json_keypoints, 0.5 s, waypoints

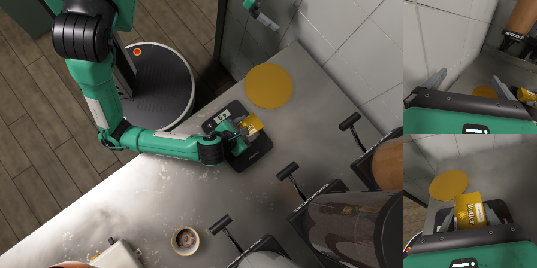R 535 -335 63, 57 55 -61, 70 -72 0, 62. L 586 10 208, 88 -41 -24, -40 -91 6, 110. Camera 404 -586 1072, -2 20 -98, 99 13 0
{"right": {"points": [466.4, -401.4, 136.2, 506.2, -305.4, 63.4, 563.3, -364.1, 63.4]}, "left": {"points": [480.1, 59.1, 237.0, 559.5, -49.1, 212.4, 612.1, 69.5, 204.1]}}

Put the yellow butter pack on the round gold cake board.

{"right": {"points": [513.9, -246.2, 133.4, 568.5, -159.8, 60.5, 612.5, -219.1, 60.5]}, "left": {"points": [480.2, 60.3, 236.9, 559.6, -47.9, 212.5, 612.2, 70.7, 204.1]}}
